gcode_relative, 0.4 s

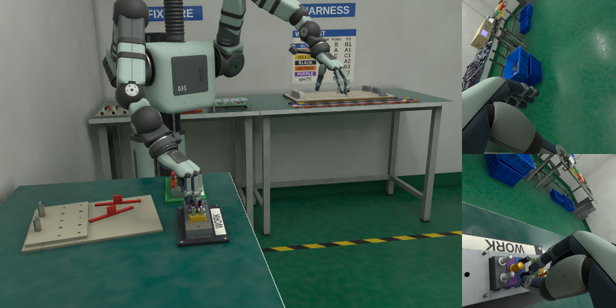R 572 -332 61, 9 2 -100, 98 19 9, 1, tips 13 30 105, 13 50 105, 6 37 59, -8 35 52. L 481 289 235, 0 0 -100, -100 0 0, 81, tips 13 10 103, 18 -89 104, 3 -89 105, -11 -90 102. Base. Camera 1299 -836 416, -73 63 -27, 66 75 -3

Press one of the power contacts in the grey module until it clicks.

T1 G91 G1 X0.0 Y0.0 Z0.0 A0.0 B0.0 C0.0 S5.0
T1 M100 (thumb) -0.1 -2.3 0.0
T1 M100 (index) 0.0 1.1 0.0
T1 M100 (middle) 0.0 0.0 2.9
T1 M100 (ring) 0.0 -0.3 3.2
